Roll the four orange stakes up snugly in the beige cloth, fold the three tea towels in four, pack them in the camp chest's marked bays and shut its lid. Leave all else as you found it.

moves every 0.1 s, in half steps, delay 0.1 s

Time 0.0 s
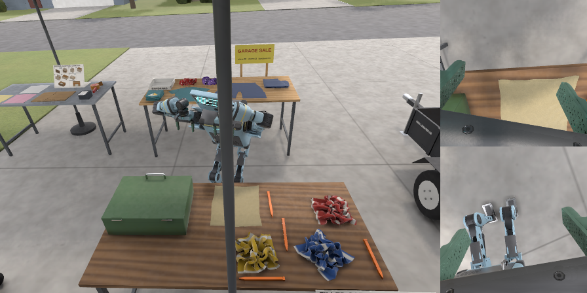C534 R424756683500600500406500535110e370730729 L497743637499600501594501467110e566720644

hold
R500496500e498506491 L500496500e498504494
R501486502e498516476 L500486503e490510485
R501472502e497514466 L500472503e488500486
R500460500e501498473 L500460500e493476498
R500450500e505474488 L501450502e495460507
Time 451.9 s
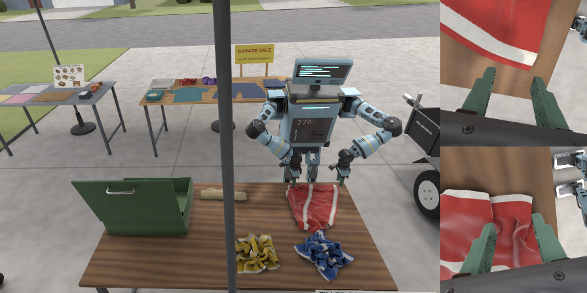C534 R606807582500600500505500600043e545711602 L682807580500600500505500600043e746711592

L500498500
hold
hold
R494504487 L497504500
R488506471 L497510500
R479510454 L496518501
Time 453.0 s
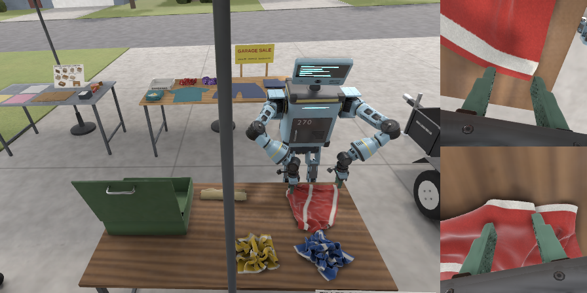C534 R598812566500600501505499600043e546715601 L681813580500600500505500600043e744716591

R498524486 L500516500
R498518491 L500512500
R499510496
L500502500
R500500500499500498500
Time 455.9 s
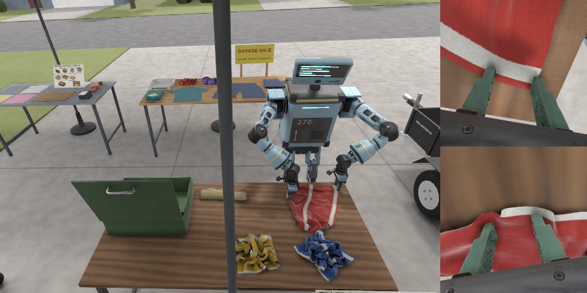C534 R597818559500600500505500600043e549720600 L681818580500600500505500600043e743719591

R495504449
R495504449
R495504449
R494504447
R494504447
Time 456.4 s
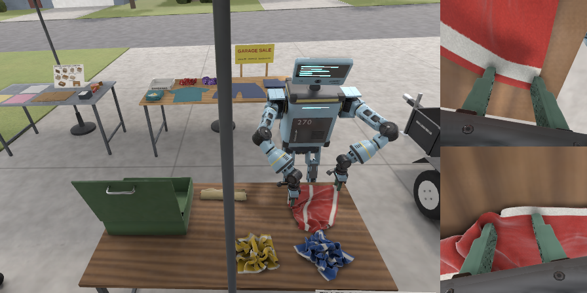C534 R596818546501600500505500600043e556723598 L681818580500600500505500600043e743719591

R495504449
R495504457 L500502500
R495504470
R498504483
hold
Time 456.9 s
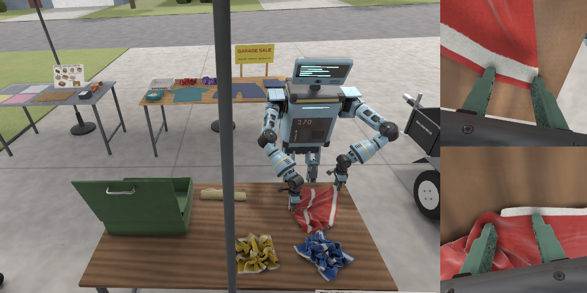C534 R595818537501600500505500600043e563727596 L681818580499600500505500600043e743719591

R497504497
hold
R497502500
R497496500
R497486503
R499474508
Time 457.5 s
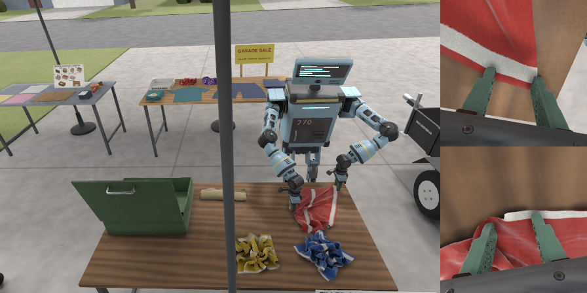C534 R595817536501600500505500600043e562726596 L681818580500600500505500600043e743719591

R502468517
R508474540
R516482565
R519488581501500502500
R519488584
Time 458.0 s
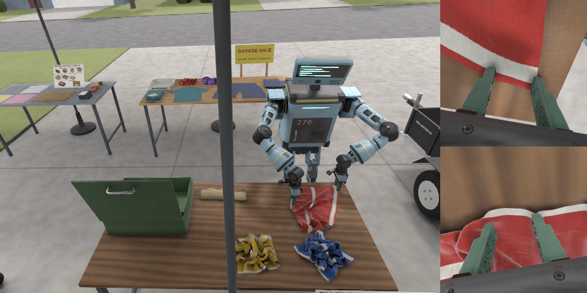C534 R598811550500600500505500600043e553718598 L681818580500600500505500600043e743719591

R519488584
R519488584e474476509
R520488585e481478508
R519490584e484484509
R515492566
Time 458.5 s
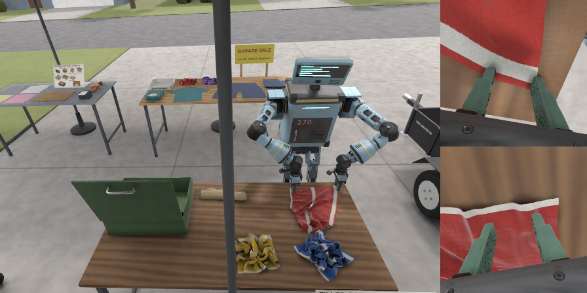C534 R604807572500600499505501600043e546712601 L681818580500600500505500600043e743719591

R510496549
R505496525
hold
hold
hold
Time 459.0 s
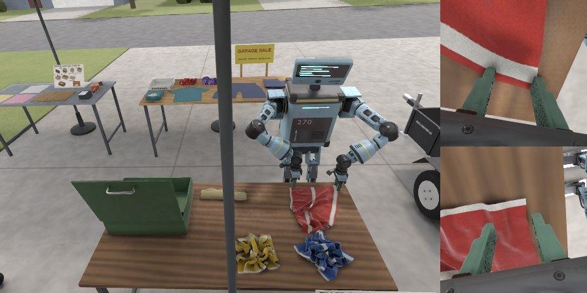C534 R605806579500600500505500600043e544711602 L681818580500600500505500600043e743719591

R499516496500500500503 L500500500
R497532490 L500498500
R495538488 L499496498
R497534490
R498532494 L495498497
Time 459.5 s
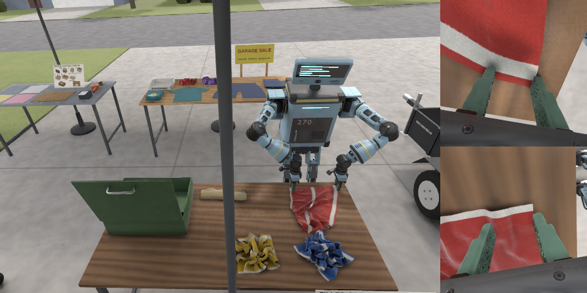C534 R604813576500600500505500600046e546716601 L681817580500600500505500600043e743719591

R499530498 L492502494502500499500
R499520498 L493502495
R500508500
hold
hold
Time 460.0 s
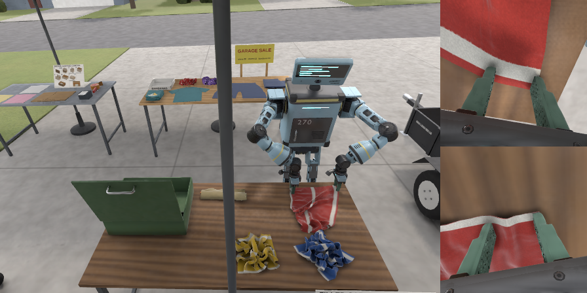C534 R604818576500600500505500600046e547719601 L680817579500600500505500600043e741719591

hold
hold
L502502499
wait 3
R500502500 L501502502
R500506500 L501506502
R500508500 L500510500
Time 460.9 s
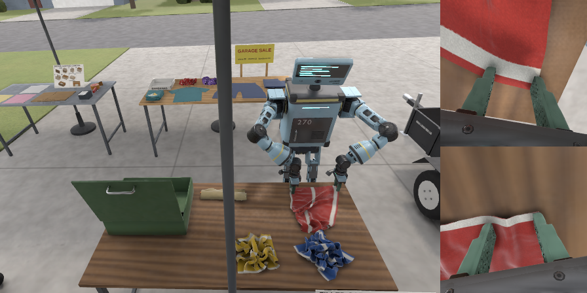C534 R604818576500600500505500600046e547719601 L680818579500600500505500600043e742719591

R500498500 L500500500
hold
hold
hold
hold
hold
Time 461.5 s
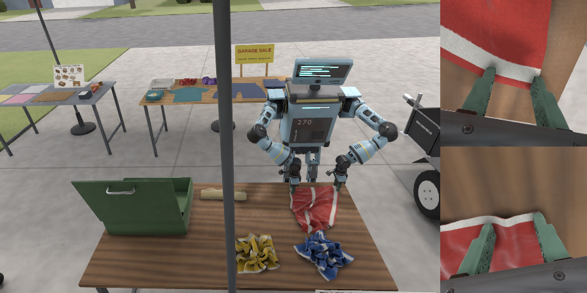C534 R604818576500600500505500600046e547719601 L680818579500600500505500600043e742719591

hold
R500504500 L500502500
R500506500 L500504500
R500508500 L500506500
R500508500 L500508500
R500510500
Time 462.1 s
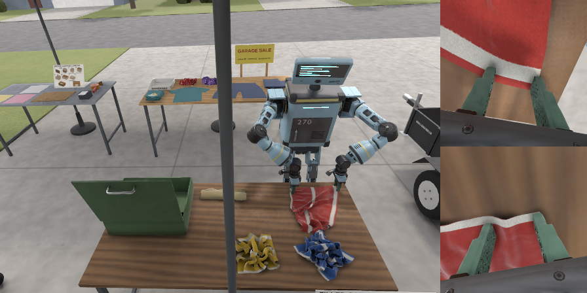C534 R604818576500600500505500600046e547719601 L680818579500600500505500600043e742719591

R500508500 L500506500
hold
R500506500
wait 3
R500506500502500499497 L500506500500500500497
R500504500 L500504500
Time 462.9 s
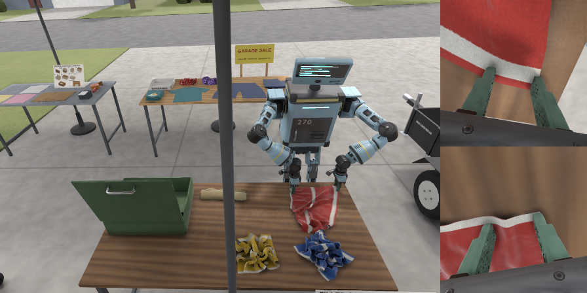C534 R604818576500600500505500600043e547719601 L680818579500600500505500600041e742719591

R500504500500500500497 L500504500500500500497
hold
R500506500500498500497 L500504500500500500497
hold
R500506500500500500497 L500506500500500500497
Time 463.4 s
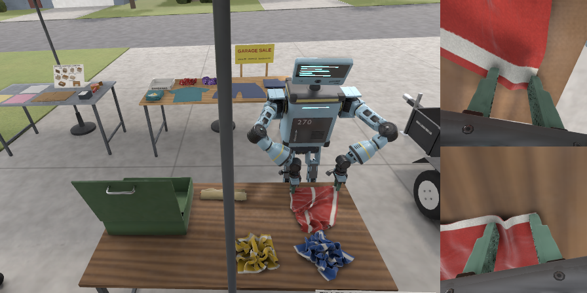C534 R604818576500600500504500600038e547719601 L680818579500600500505500600036e742719591

hold
R498506501500500500497 L500506500500500500497
hold
R498506501503500500497 L502506499500500500497
hold
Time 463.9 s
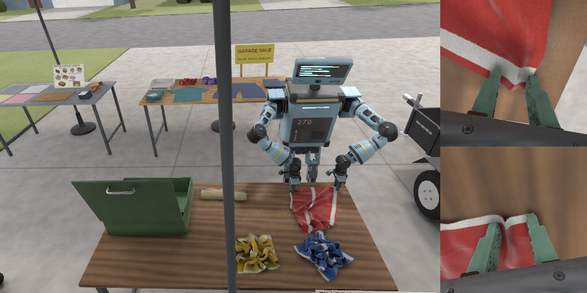C534 R604818576500600500504500600029e547719601 L680818579500600500505500600028e742719591

R500506500500500500497 L502506499500498500497
hold
R498506501500500500497 L500506500499500498497
hold
R498506501501500502497 L501506502500500500497
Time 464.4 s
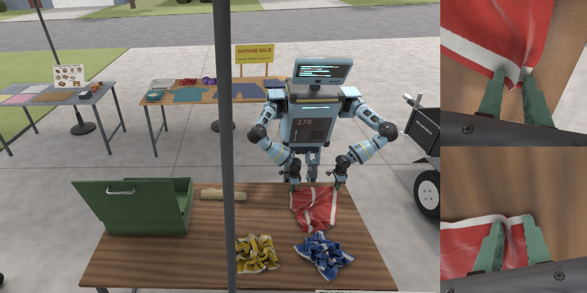C534 R604818576500600499504501600024e547719601 L680818579500600500505500600022e742719591

hold
R498506501500500500497 L502504499500500500497
hold
R498508501502500499497 L502506499502500499497
hold
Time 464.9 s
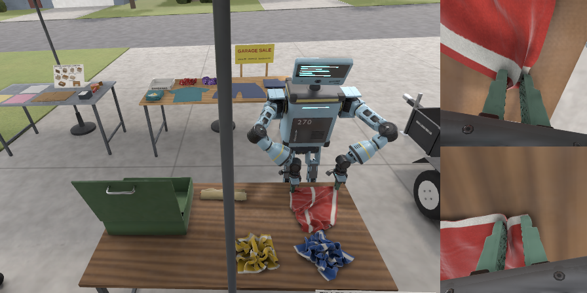C534 R604818576500600499504501600017e547719601 L680818579500600500505500600014e742719591

R498506501501502502497 L500506500500500500497
hold
R500506500500500500497 L501506502500500500497
hold
R498508501502500499497 L501506502500500500497
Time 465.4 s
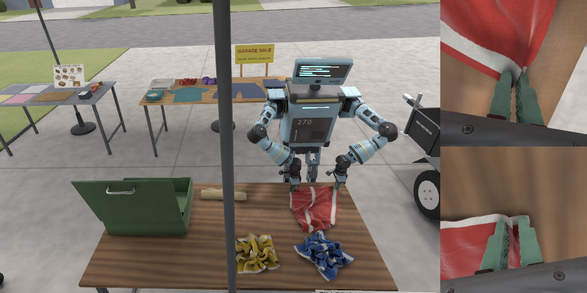C534 R604818576500600500505500600013e547719601 L680818579500600500505500600007e742719591

hold
R498506501
hold
hold
L501506502502500499507
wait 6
R498504501501500502495 L501504502500500500492
R498500501 L501500502
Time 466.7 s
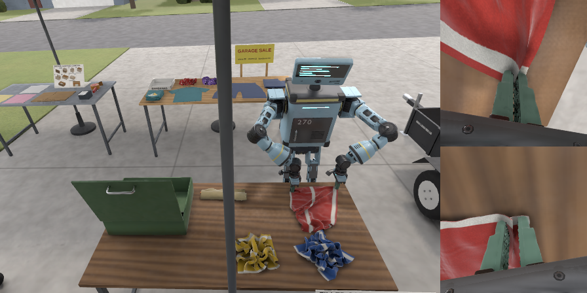C534 R604818576500600500505500600012e547719601 L680818579500600500505500600004e742719591

R500496500500500500500 L500496500
R500490500 L502488499
R500476503500500500497 L502476499
R500460503500500500497 L502462496
R501444504 L502446493502500499500
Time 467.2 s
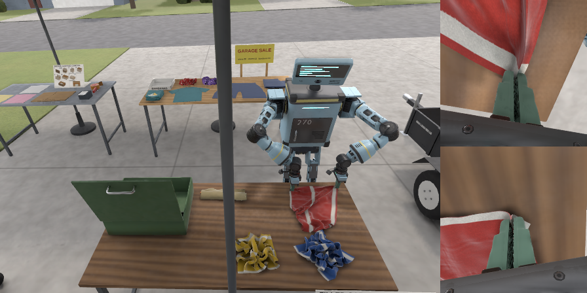C534 R604814576500600500504500600003e545716602 L680814579500600500505500600003e744716591

R503432503 L505432490
R501426504 L505424488
R502424506501500502500e490452506 L504424489502498499500
R503420503e491450505 L504422489
R503416500e491452508 L505418490e513448510
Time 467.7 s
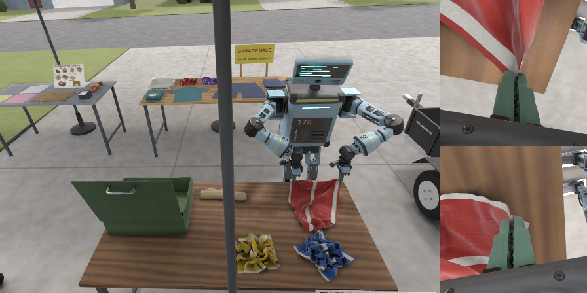C534 R605794577500600500504500600003e541704604 L681794576500600500504500600003e748704593

R502414499e491454511 L505412490e515446511
R502404493e492448512 L504402489e515446514
R502404493 L502404493e513452515
R505402493 L502402493e510452515
R505402493 L503400492e509452516
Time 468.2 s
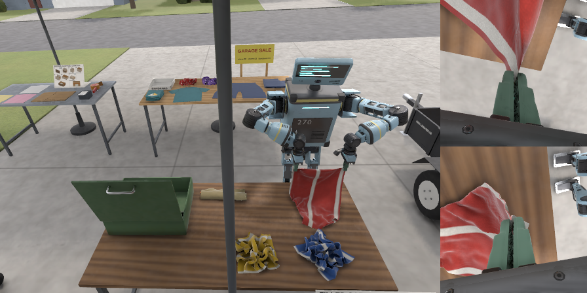C534 R606769576500600500505500600003e539690607 L682769574500600500505500600003e752690597

R503404492501502502500 L505404493e506454516
R502400490 L503400492
R503400492 L503400492
R503402492 L503402492
R505402493 L503402492
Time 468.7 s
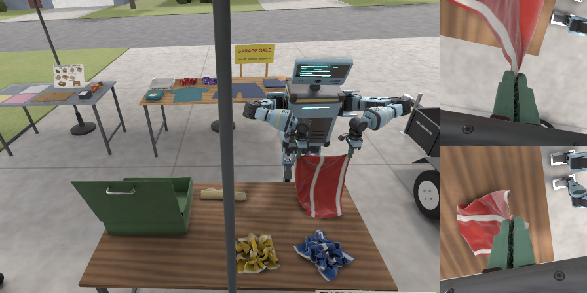C534 R607745574500600500505500600003e540681610 L683744572501600500505500600003e753681600

R503404497e512456514 L503404497
R504408502e513454515 L504406502
R505410509 L505408509
R505414515 L505412515e496462520
R506412516 L504412517500498500500e495460522
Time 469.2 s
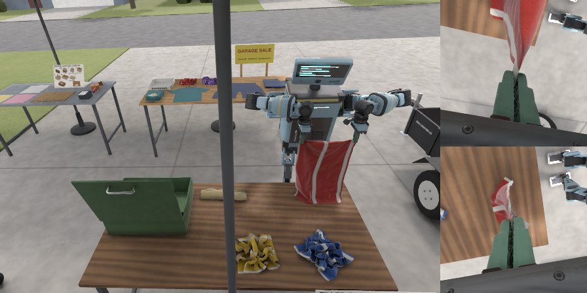C534 R608719574500600500505500600003e543670613 L684718572500600500505500600003e753671605

R506414519 L506414519e494464521
R507416520 L506416519e490464519
R507416520 L504414520
R505422522 L505422522
R504428526 L507428526
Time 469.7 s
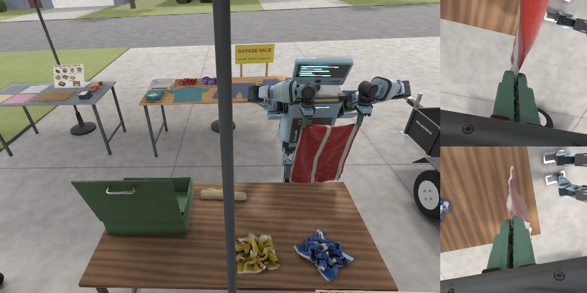C534 R610693580500600500505500600003e547658618 L686692578500600500504500600003e750659612

R505448533 L505448533
R504464541 L504464541
R502482548e494480524 L502482548
R502494551 L502494554
R503500556 L503498556
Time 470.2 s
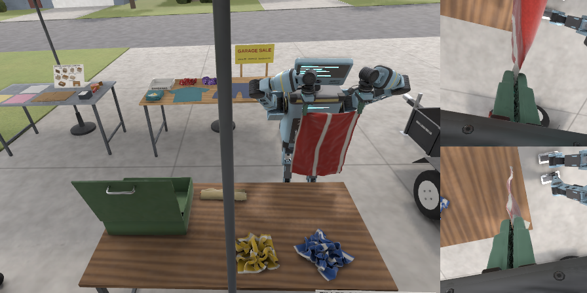C534 R611682591500600500505500600003e547653624 L687681588501600500505500600003e752655617

R502502554 L502500554e518492524
R502500554 L502500554
R502500554501500502500 L503500553
R502498546 L501500544
R502500533 L502500533
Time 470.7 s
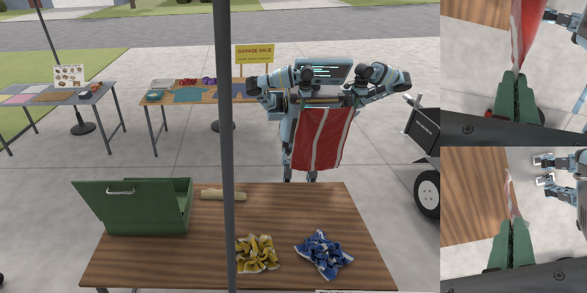C534 R611682606499600500505500600003e543652629 L688681603501600500504500600003e757653622

R500502516 L500500516
L500500503
hold
hold
hold
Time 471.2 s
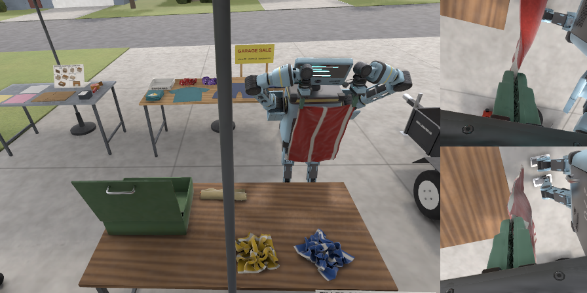C534 R612682609499600500505500600003e543652629 L688682606501600500504500600003e757653623

hold
L500500500
hold
hold
hold
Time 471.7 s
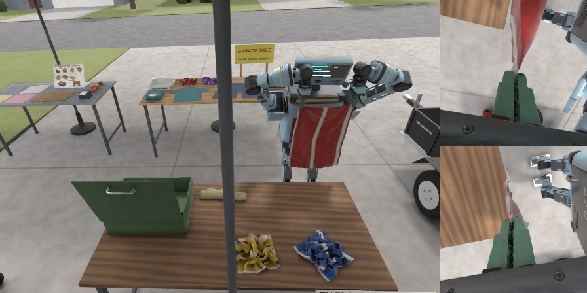C534 R612682608499600500505500600003e543652629 L688681606501600500504500600003e757653623

hold
hold
hold
hold
hold
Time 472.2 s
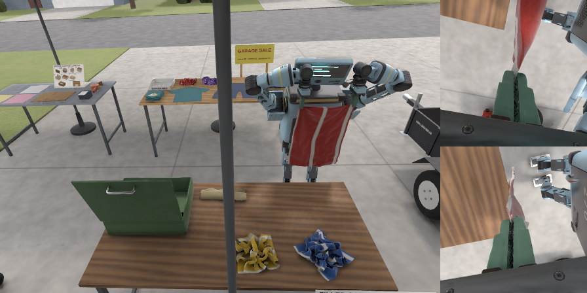C534 R612682608499600500505500600003e543652629 L688681606501600500504500600003e757653623

hold
hold
hold
hold
hold
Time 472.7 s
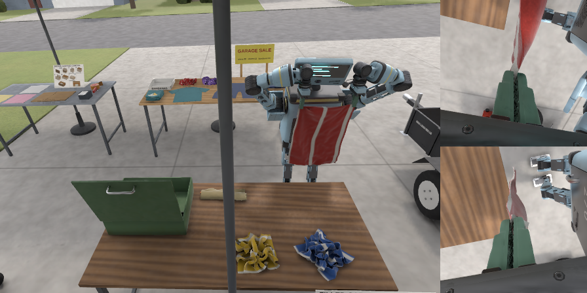C534 R612682609499600500505500600003e543652629 L688681606501600500504500600003e757653623

hold
hold
hold
hold
hold
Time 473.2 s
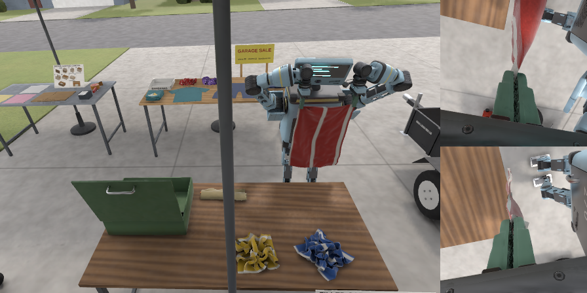C534 R612682608499600500505500600003e543652629 L688681606501600500504500600003e757653623

hold
hold
hold
hold
hold
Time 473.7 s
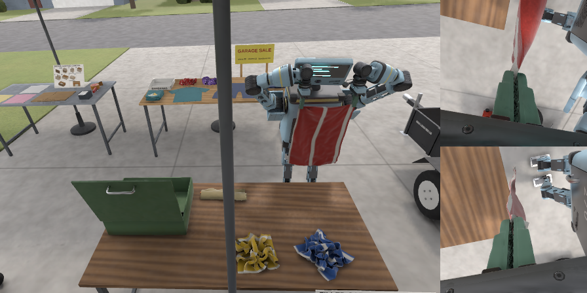C534 R612682608499600500505500600003e543652629 L688681606501600500504500600003e757653623

hold
hold
hold
hold
hold
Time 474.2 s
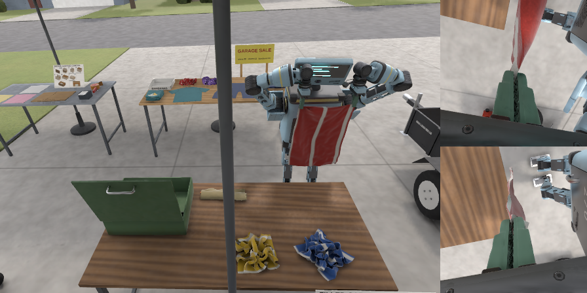C534 R612682608499600500505500600003e543652629 L688681606501600500504500600003e757653623

hold
hold
hold
hold
hold
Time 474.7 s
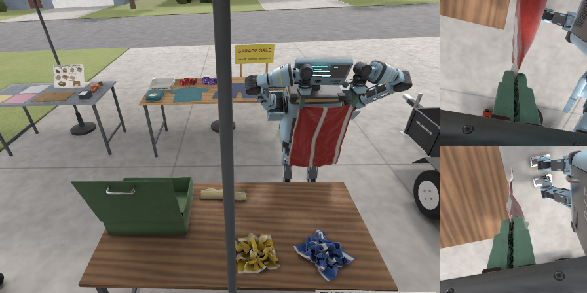C534 R612682608499600500505500600003e543652629 L688681606501600500504500600003e757653623

hold
hold
hold
hold
hold
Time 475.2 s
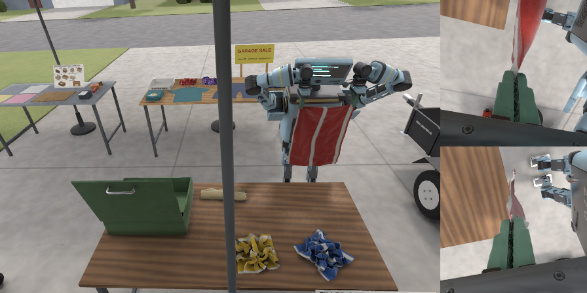C534 R612682608499600500505500600003e543652629 L688681606501600500504500600003e757653623

hold
hold
hold
hold
hold
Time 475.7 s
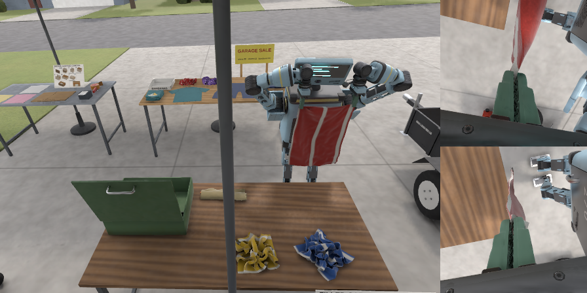C534 R612682608499600500505500600003e543652629 L688681606501600500504500600003e757653623

hold
hold
hold
R500518500499500498500e490502506 L500518500501500502500
R500538500499500496500 L500540500501500504500
R498562501500500494500 L502564499501500507500
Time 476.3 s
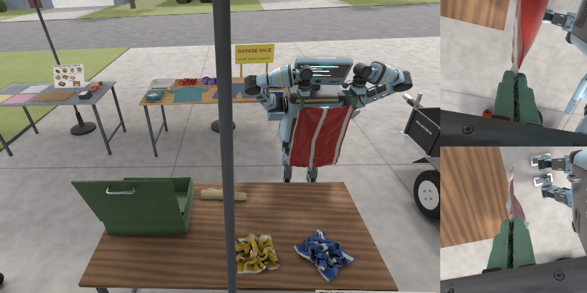C534 R612686609501600500505500600003e541652630 L688685606499600500504500600003e759655623

R498580501501500492500 L502580499501500507500e532536494
R499588498501500492500 L502588499501502507500e533538495
R497588500501500492500 L501588502499502508500e530540495
R498588501501500492500e474538494 L501588502499500508500e529540494
R500586500498500491500e476534494 L502586499499500508500
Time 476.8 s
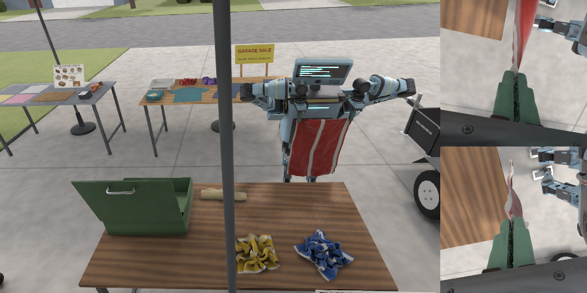C534 R611709608508600500505499600003e533663627 L688709606492600500505500600003e767665621

R499584496498500491500e479536491 L502584496501500510500
R497578490501500492500 L501580489502500509500
R498564476501500492500 L500566476501500507500e516538491
R497552463499498493500 L500552460499500508500e508528493
R496542446499500493500 L501542446499500508500
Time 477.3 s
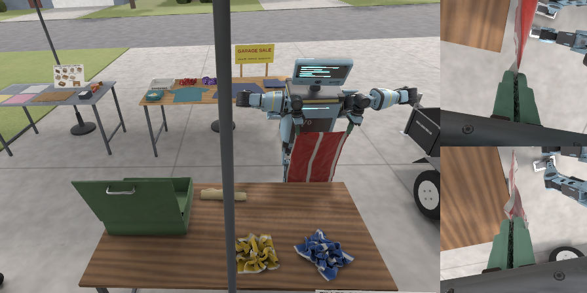C534 R611727605515599499505500600003e529671625 L688727602485599501505500600003e771675618

R498534433499500493500 L501536433501500507500
R497526426498500491500 L500528426500500506500
R496524425498500491500 L497524423498500507500
R495524423501500492500 L497524423499500508500
R497522423499500493500 L499524425501500507500e487516479
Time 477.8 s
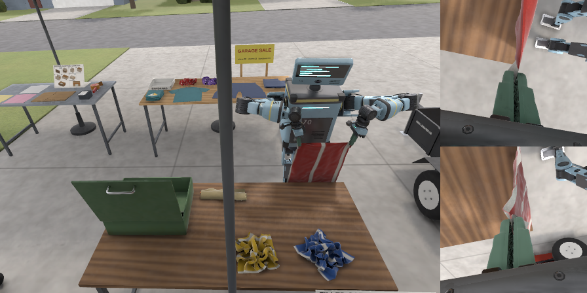C534 R610736587523597499504500600003e528680620 L687736584477597501505500600003e770682614

R497520423499500493500 L500522423498500507500e486512480
R496518422496500493500 L499518422498500507500e482510479
R495514420495500494500 L498514420495500507500e479514476
R495510420493500495500 L498512420494500505500e479514476
R496510419493500495500 L499510419493500504500e476512475
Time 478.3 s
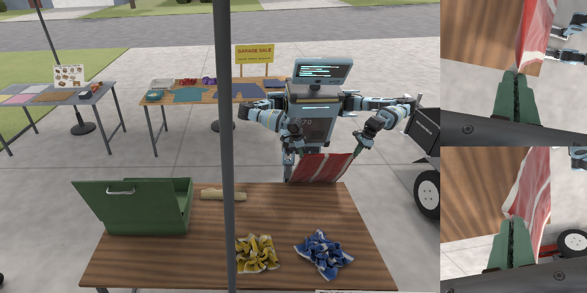C534 R609742564529596497504502600003e533687613 L686742562470595500505502600003e765688606

R495506417492500494500 L499506419491500505500
R495504417490500495500 L499504419491500505500
R496506419490502495500 L499508419493500504500
R496506419492500497500e532510475 L498506418493500504500
R495508417493500495500e536510474 L499508419492500507500
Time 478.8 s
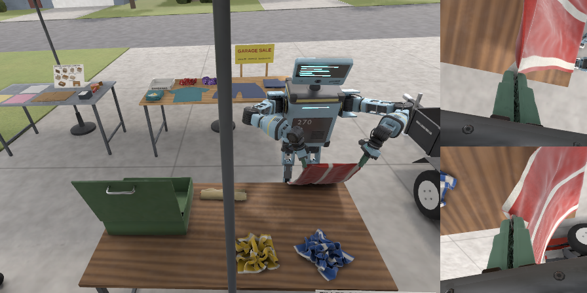C534 R608744545534594490505508600003e538691608 L685744543466594494506508600003e759691601

R496512422492500494500 L500512423492500507500
R495520430490500495500 L498520430491500505500
R496534446 L498534446
R496546459 L499546459
R497560469 L502560469
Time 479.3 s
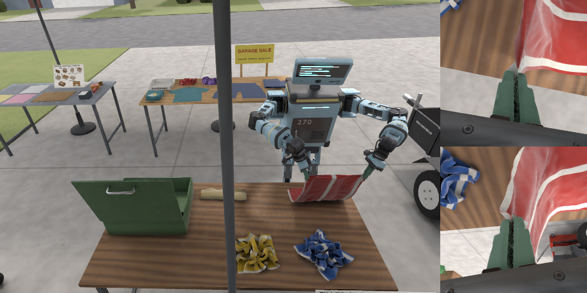C534 R607753527537592486504514599003e548698600 L684752524462592490505513599003e748698593

R498568476 L502570477
R498574483 L500574482
R497572484 L501572483e482532492
R497570484 L501570486e482532492
R499566490 L501566492e486532493
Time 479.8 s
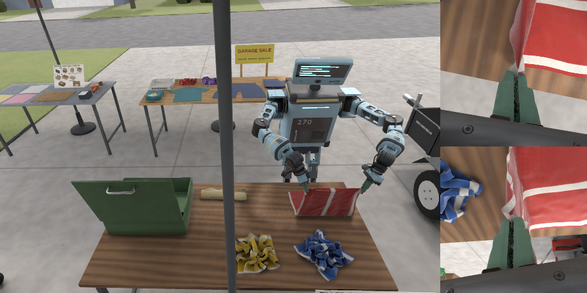C534 R607772522537592486504514599003e553709597 L684772520462592489505513599003e743708591

R499548511502500499500 L503548510503500500500e501522502
R500524534507500499500 L505524533506500500500
R498502557510502499500 L504502557508500501500
R500492574511502501500 L504492573513500500500
R500482579513500500500e453472525 L507484579513498500500
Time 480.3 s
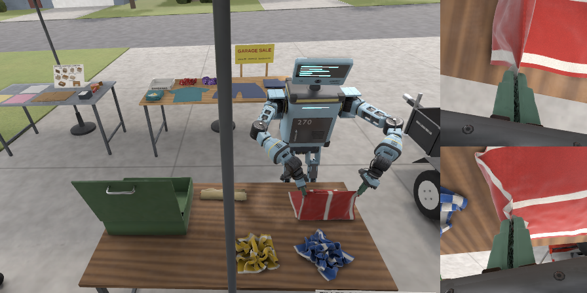C534 R608779533537592491505508600003e547711600 L684779530462592495505508600003e749710593

R500482577513500500500 L507482576511498498500
R499486564510500499500 L505486561510500499500
R498490547508500501500 L504488544508500501500
R498492523 L504492523
L502494506502500499500
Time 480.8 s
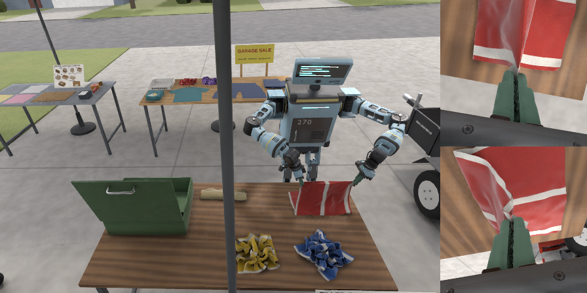C534 R608776547538593498505501600003e539707605 L685776545462592501505500600003e757707598

hold
hold
hold
hold
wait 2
R494492481496500501500 L499492480496500498500
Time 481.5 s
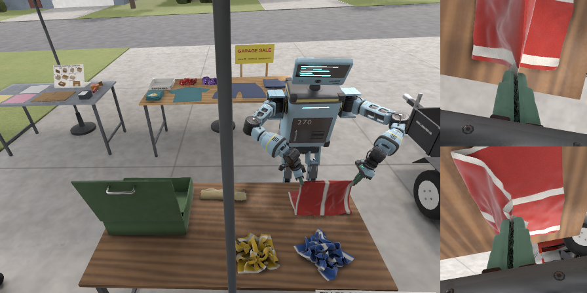C534 R608776547537593498505500600003e539707605 L685776545462593502505500600003e757707598

R490486458490500503500 L495486460489500496500
R487480432484500506500 L488478439484498493500e467482480
R482476415481500508500 L483474422478498493500e456480477
R480478409477502510500 L482476415476500494500e454486477
R483486412477502510500 L484488419476500494500
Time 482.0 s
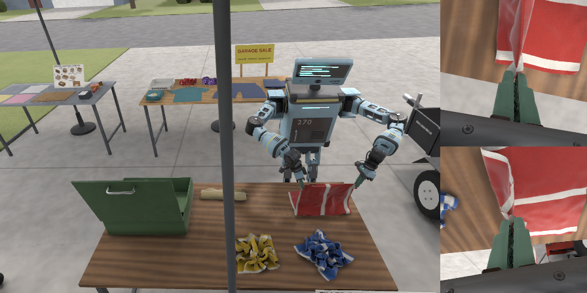C534 R605772532533593487504513599003e545705601 L682772531466593489505513599003e748704593

R486514422477502510500 L487512429477498491500
R489532428477502507500 L488530437475496492500
R488546434477502507500 L487544442476498494500
R489546441478504508500 L487546448479498494500
R491536468488504508500 L491534474488498495500
